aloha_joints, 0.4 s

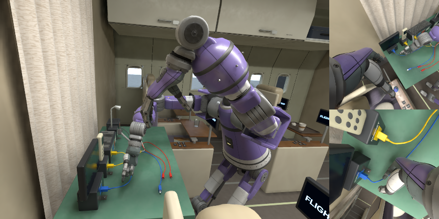R joints 118 32 -104 84 -92 43 -11, 646 -22 69, 48 80 -36, -5 -39 -92, 14, tips 15 26 125, 15 67 126, 6 43 74, -10 40 66. L joints 142 23 -59 41 84 -115 4, 568 190 416, -38 -2 -93, -85 40 34, 96, tips 15 12 123, 21 -106 124, 4 -106 125, -13 -107 122. Torso joints 401. Base. Camera 803 594 569, -46 -84 -29, -88 46 6
[2.470, 0.393, -1.025, 0.712, 1.460, -2.009, 0.067, 1.00, 0.015, 0.012, 0.123, 0.021, -0.106, 0.124, 0.004, -0.106, 0.125, -0.013, -0.107, 0.122, 2.056, 0.560, -1.808, 1.474, -1.603, 0.759, -0.194, 0.14, 0.015, 0.026, 0.125, 0.015, 0.067, 0.126, 0.006, 0.043, 0.074, -0.010, 0.040, 0.066, 0.401, 0.000, 0.000, 0.000]

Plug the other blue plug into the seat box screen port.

[2.470, 0.393, -1.025, 0.713, 1.460, -2.009, 0.067, 1.00, 0.015, 0.012, 0.123, 0.021, -0.106, 0.124, 0.004, -0.106, 0.125, -0.013, -0.107, 0.122, 2.204, 0.478, -1.904, 1.618, -1.705, 1.021, -0.441, 0.14, 0.015, 0.027, 0.125, 0.015, 0.067, 0.125, 0.006, 0.043, 0.074, -0.010, 0.041, 0.065, 0.401, 0.000, 0.000, 0.000]
